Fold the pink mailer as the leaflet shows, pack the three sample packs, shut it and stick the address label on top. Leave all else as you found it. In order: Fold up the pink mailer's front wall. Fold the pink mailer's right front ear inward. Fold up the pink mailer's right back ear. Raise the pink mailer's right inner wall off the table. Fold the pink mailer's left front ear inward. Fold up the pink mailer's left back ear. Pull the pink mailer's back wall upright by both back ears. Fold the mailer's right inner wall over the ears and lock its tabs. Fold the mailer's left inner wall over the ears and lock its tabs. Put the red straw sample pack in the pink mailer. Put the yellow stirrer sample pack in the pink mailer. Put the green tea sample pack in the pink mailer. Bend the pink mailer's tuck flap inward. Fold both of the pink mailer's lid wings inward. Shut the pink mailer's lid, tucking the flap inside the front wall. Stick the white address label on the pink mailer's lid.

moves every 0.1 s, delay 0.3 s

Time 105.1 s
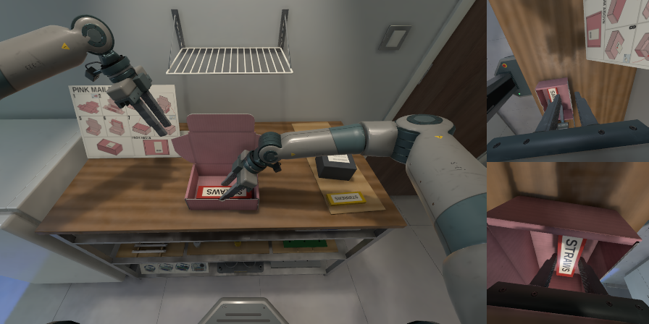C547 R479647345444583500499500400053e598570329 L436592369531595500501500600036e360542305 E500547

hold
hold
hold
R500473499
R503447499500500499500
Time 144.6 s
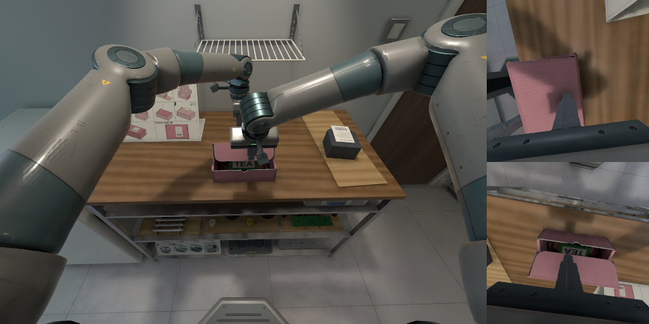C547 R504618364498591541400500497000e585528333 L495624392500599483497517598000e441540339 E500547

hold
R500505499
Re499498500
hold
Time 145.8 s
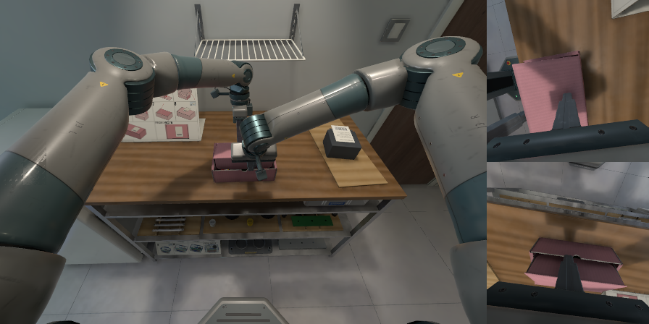C547 R504631362498592540400500497000e583535334 L495628389500598483497517598000e439541339 E500547

R523465477 L499508498
R515477486e515482491 L499507498
Re506491496 L499506498
hold
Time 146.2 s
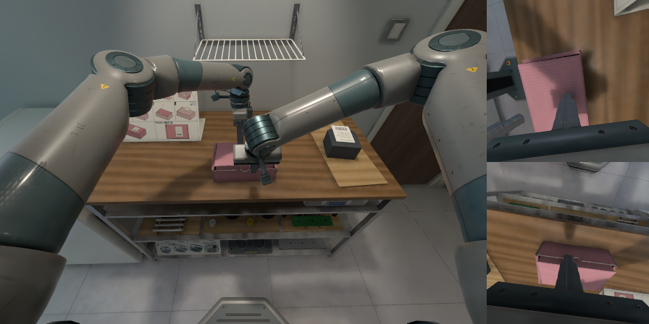C547 R507625355498591541400500497000e587531333 L495631388500598483497518598000e439542339 E500547

hold
hold
R525497504498503493500 L489483497500502500500
R549494510497506486534e512486492 L477465495501507500522e480473497
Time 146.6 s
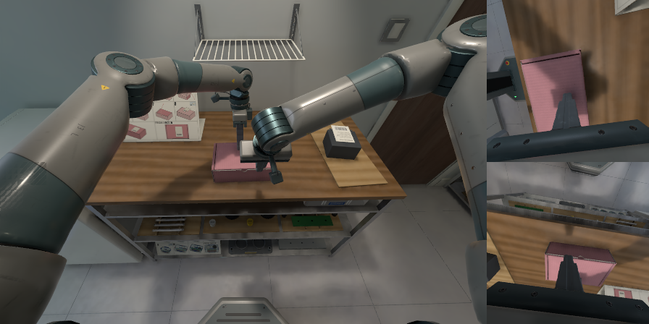C547 R511619351498591541400500497000e590527331 L495632388500599483497517598000e438542339 E500547

R571490514496509480500e515482489 L464456491503521500500
R579488514496509477500e515480488 L456460487506536500500
R582488514496509476500e513483489 L453471480508548501500
R583488516496510475500e513485490 L452480476509554501500
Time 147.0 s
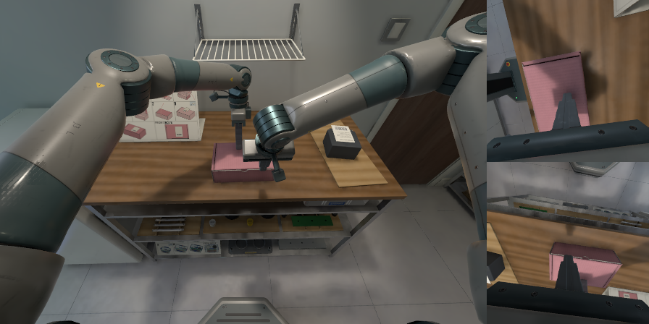C547 R516619352504592539400505499000e592525329 L492629387500599483499517599005e435540338 E500547

R583489516496510475500e510489492 L457485468509556501500
R583488516496510475500e508492494 L464488460509557501500
R583488516496510475500e507495495 L473490452509557501500
R579488515496509476500e505497497 L480491447509557501500
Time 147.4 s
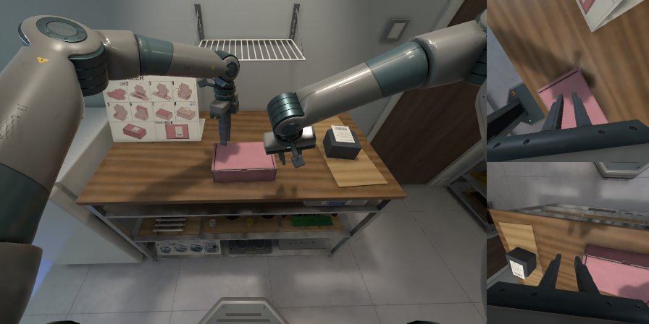C547 R541616357529589534404528508034e597519325 L479618383494600493541509591022e420527335 E500547

R559491510497507482500 L484493444509557501500
L487494446508554501500
L492495460505539500500
R505498500 L496497476503523500500
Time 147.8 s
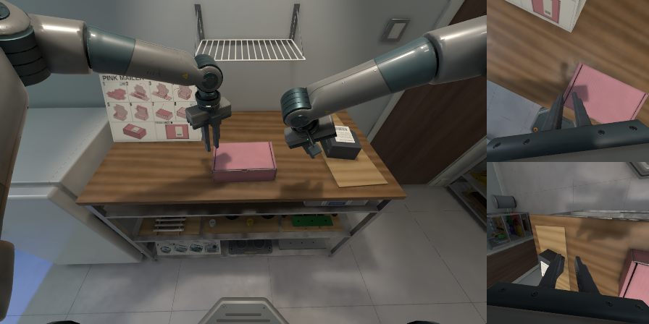C547 R563613362551582527414549514034e601517323 L470615372493600506582503558022e402520328 E500547

L499498489
hold
hold
hold
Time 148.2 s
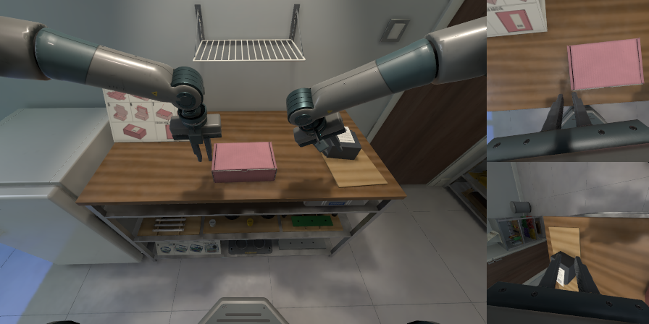C547 R575611364562575522422560517034e601517323 L466614357499598518600500506022e390518323 E500547

B501501500
B506506500
B516516500
B528527500
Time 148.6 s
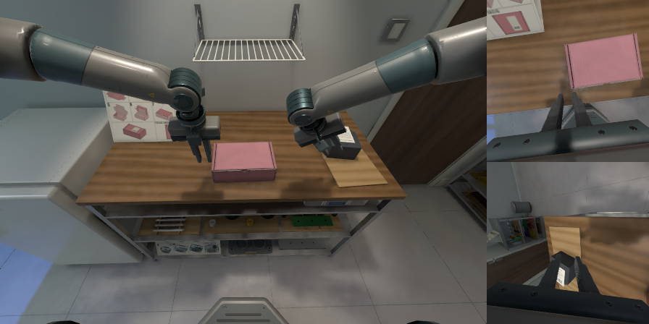C547 R575611364562575522422560517034e601517323 L466614356499598518600500503022e389518322 E500547

B537536500
B541540500
B540540500
L501497497500500500500 B536535500
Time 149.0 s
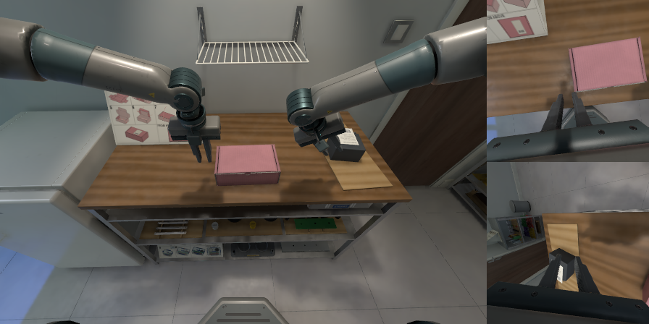C547 R575611365562575523422559517034e599517325 L465613357499598518600501504022e388519324 E500547

B527527500
B516516500
hold
hold
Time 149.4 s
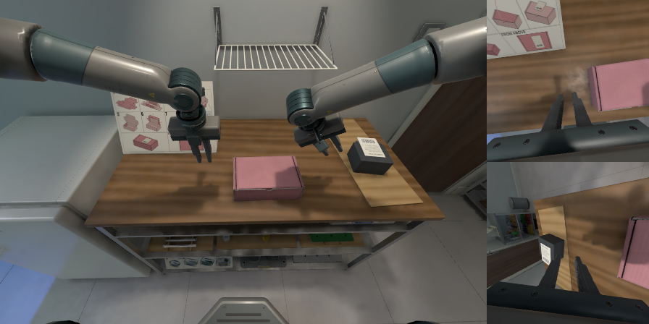C548 R576612364563575522422560517034e602517322 L466614356500599517600500504022e390518321 E500547

hold
hold
hold
hold
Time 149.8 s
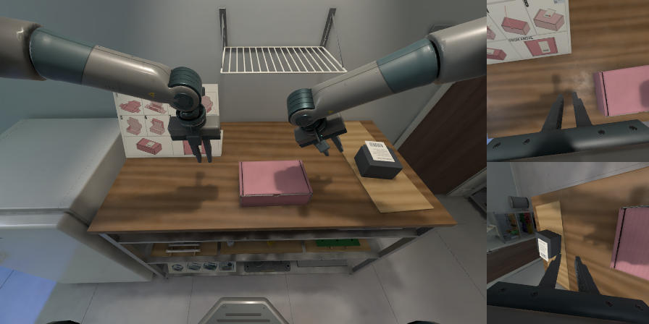C548 R576611363563575522422560517034e602516322 L466614356499599517600500504022e390518321 E500547

hold
hold
hold
hold
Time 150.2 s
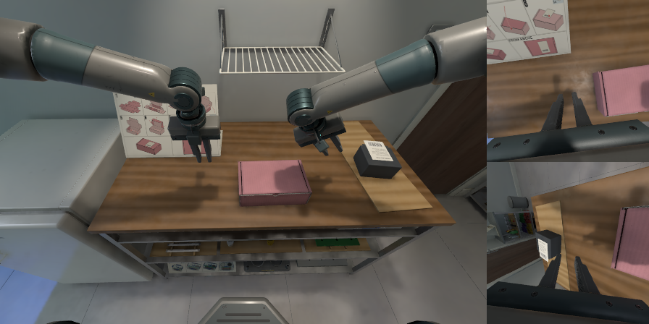C547 R575612364562575522422560517034e601517323 L466614356499599517600500504022e390518322 E500547

hold
R516505514499502496500
R532511529498504490500
R546516542497507483500
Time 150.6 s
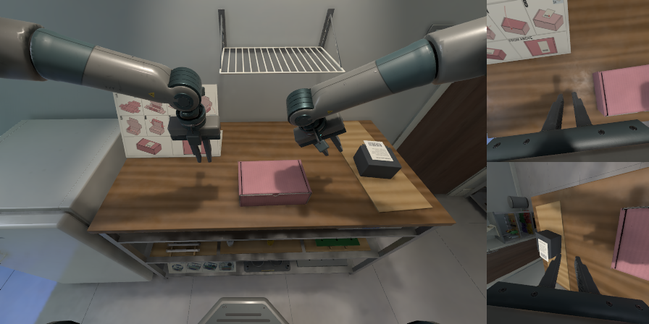C547 R575611364562575522422560517034e601517323 L466614356499598517600500504022e389518322 E500547

R551519547496509477500
R553518549496510473500
R553518549496510470500e452557529
R552517547496510470500e455568525
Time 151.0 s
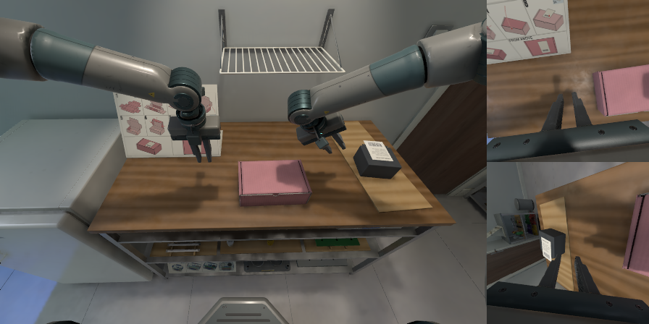C547 R580613369567572520426564518034e599520325 L466614356499598517600500504022e389518322 E500547

R550516543496510472500e458578521
R553516537497508475500e470579513 Le500502501
R557516529498507479500e482578505
R549512518499504485500e493562501
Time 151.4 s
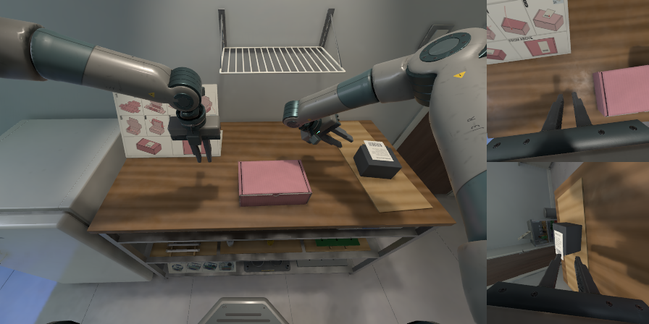C547 R599620386588548506452585521034e587535333 L466614356499598517600500504022e390518322 E500547

R533507508499502491500
hold
R506499500500499498500
hold
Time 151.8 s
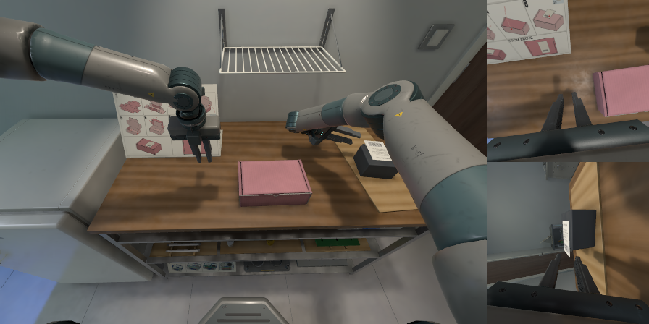C547 R615626397596527495475594522034e580558336 L466614356499598517600500504022e389518322 E500547

hold
hold
hold
hold
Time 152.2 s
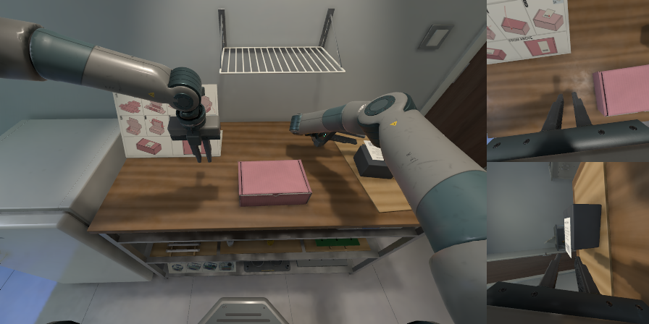C547 R619626398597523495479595521034e580562336 L466614356499598517600500504022e389518322 E500547

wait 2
R514502499e509511496
R526504498e516514495
R532506498
R528504498
R518497498
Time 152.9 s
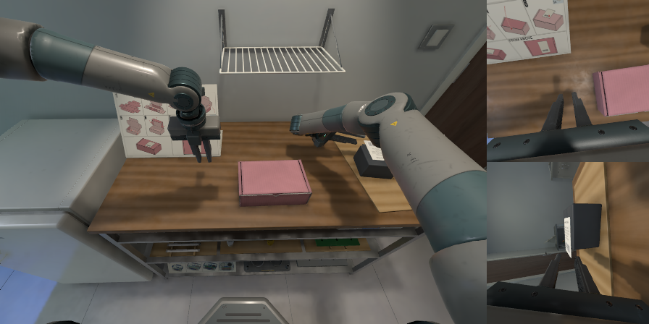C547 R619626398597523496479595521034e581562336 L466614356499598517600500504022e389518322 E500547

R510489498500499500466
R504488498
hold
hold
